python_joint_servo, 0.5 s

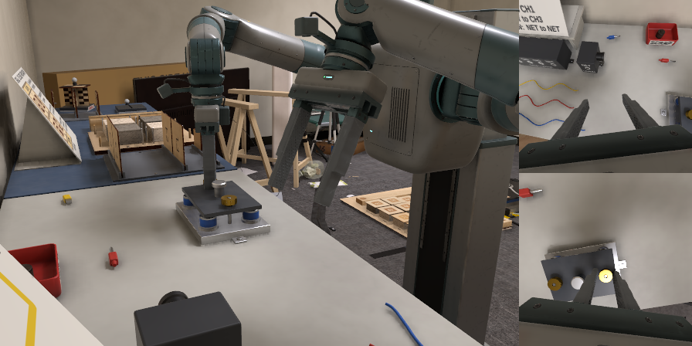R joints 110 12 -106 91 -71 79 92, 594 16 70, 0 0 -100, -29 -96 0, 37. L joints 95 66 -70 123 -102 102 71, 572 399 170, 45 15 -88, 30 -95 0, 80. Torso joints 555. Base. Camera 842 933 371, -35 -89 -29, -93 37 -1
right.servo_j([1.919, 0.209, -1.847, 1.596, -1.232, 1.372, 1.600])
right.gripper.move(0.037)
left.servo_j([1.663, 1.151, -1.218, 2.154, -1.781, 1.777, 1.231])
left.gripper.move(0.080)
torso.move(0.555)
base.move(0.000, 0.000, 0.000)

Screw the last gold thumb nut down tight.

right.servo_j([1.836, 0.227, -1.731, 1.598, -1.317, 1.468, 0.379])
